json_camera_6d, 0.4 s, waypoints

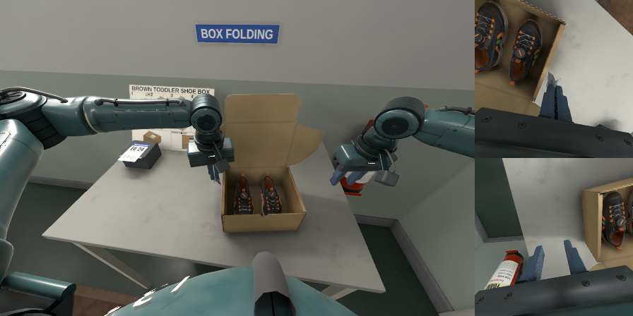R 293 63 460, -1 65 76, -100 1 -2, 36. L -68 50 491, -2 68 73, -98 13 -15, 2. Base. Head 9 41. Camera 524, 0 -75 -66
{"right": {"position": [0.293, 0.063, 0.460], "rotation": [0.022, 0.758, -0.652, -1.000, 0.010, -0.021], "gripper": 0.036}, "left": {"position": [-0.068, 0.050, 0.491], "rotation": [0.194, 0.721, -0.665, -0.981, 0.129, -0.147], "gripper": 0.002}, "base": [0.000, 0.000, 0.000], "head": [0.151, 0.720]}

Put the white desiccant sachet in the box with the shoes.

{"right": {"position": [0.293, 0.062, 0.460], "rotation": [0.022, 0.757, -0.653, -1.000, 0.009, -0.022], "gripper": 0.036}, "left": {"position": [0.051, 0.053, 0.507], "rotation": [0.061, 0.748, -0.661, -0.998, 0.046, -0.041], "gripper": 0.004}, "base": [0.000, 0.000, 0.000], "head": [0.150, 0.719]}
